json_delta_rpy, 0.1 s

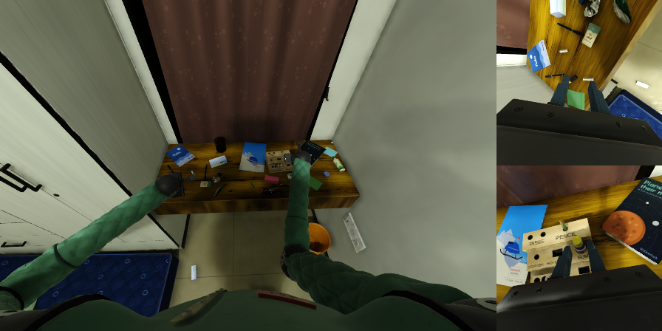R 930 -268 81, 73 10 -68, 14 -99 0, 29. L 662 329 161, 59 7 -81, -79 -18 -59, 36. Base. Camera 140 3 911, 65 -1 -76, -1 -100 0

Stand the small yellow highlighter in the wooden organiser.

{"right": {"position": {"x": -4.7, "y": -2.4, "z": 20.1}}, "left": {"position": {"x": 8.6, "y": 7.2, "z": -6.9}, "rotation": {"roll": 2.3, "pitch": 2.3, "yaw": -2.4}}}
